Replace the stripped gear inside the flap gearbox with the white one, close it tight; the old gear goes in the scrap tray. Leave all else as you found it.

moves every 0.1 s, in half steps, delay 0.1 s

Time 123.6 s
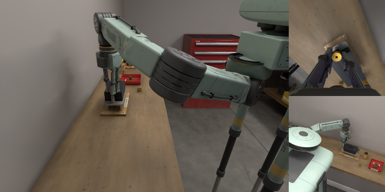C527 R466572406500600500422500563024e516532333

R500502498500618500500e502498498
R500502498500620500500
R500502498500618500500e500502500
R500502498500620500500e502496500
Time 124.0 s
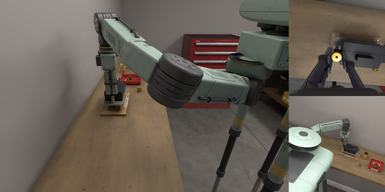C527 R466573406500600500499500600024e515535333

R500502498500620500500e498504500
R500502498500620500500e500498500
R500502498500620500500e498504500
R500502498498620500500e502494500
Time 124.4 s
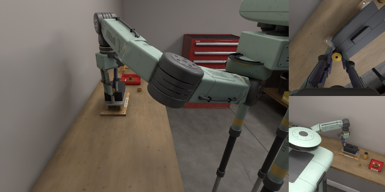C527 R467573406500600500578500563024e515534333

R500502498498618500500e502496500
R498502498500620500500e498506500
R498502498500618500500e500500500
R498502498500618500500e500504498
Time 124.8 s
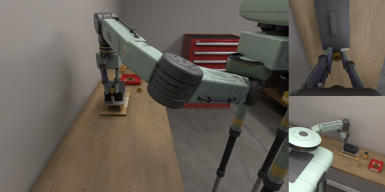C527 R467573406500600500598500480024e515535333

R498502498500620500500e502496500
R498502498500616500500e502496500
R498502498500618500500e500498500
R498502498500618500500e502496500
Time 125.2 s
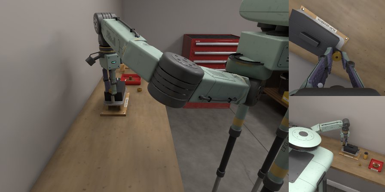C527 R467573406500600500544500410024e515534333

R498502500500616502500e498510498
R498502500500618502500e498504500
R498502500500618500500e500498500
R498502500500608500500e498506500
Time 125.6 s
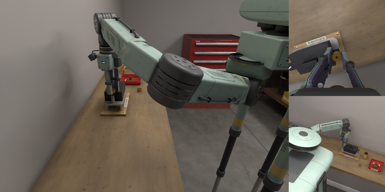C527 R467573405500600500458500409024e515535333

R498502500500568500500
R500502500500526500500
hold
hold
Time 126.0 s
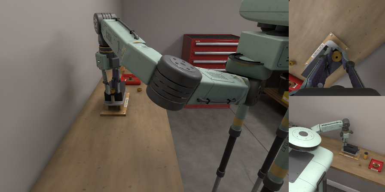C527 R467573405500600500425500434024e515536333

R500502500500450500510
R500502500500400500500e510476499
R500502500500384500500e514464499
R500500500500380500500
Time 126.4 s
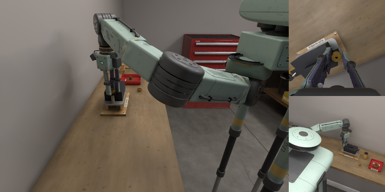C527 R466573405500600500463500407031e516534333

R500498500500380500500e514464503
R500500500500380500500
R500498500500384500500e508482502
R500500500500382500500
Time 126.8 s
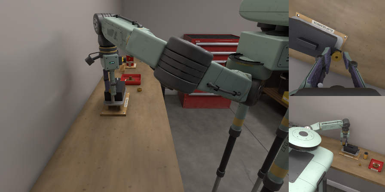C527 R467573406500600500551500414034e519526333

R498500500500384500500e500502500
R500498500500384500500
R500500500500380500500e496506500
R500500500500380500500
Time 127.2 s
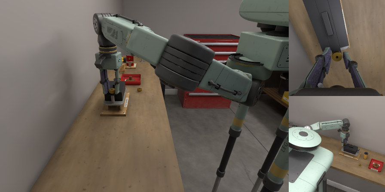C527 R466573405500600500599500484034e519525334

R500502500500380500500e498504500
R500500500500384500500
R500500500500382500500e498504500
R500498500500384500500
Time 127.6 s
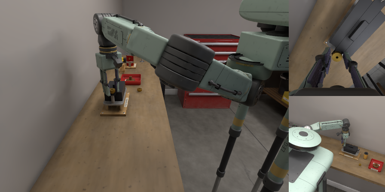C527 R466573406500600500574500567034e519525333

R500500500500380500500e496506500
R500500500500382500500
R500500500500382500500e498506498
R500498500500384500500
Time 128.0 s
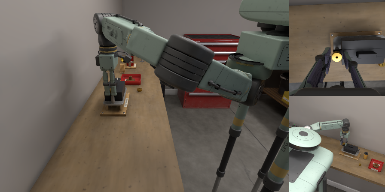C527 R466573406500600500483500599034e519526333

R500500500500380500500e502498500
R500500500500382500500e500500500
R500500500500382500500e500500500
R500500500500390500483e498504500
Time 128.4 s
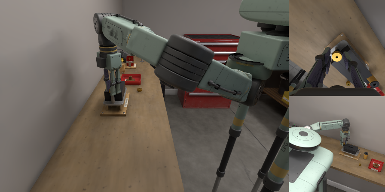C527 R466573406500600500418500558034e519525334

R500500500500438500500
R500500500500494500500
R500500500500552500500
R500500500500596500500
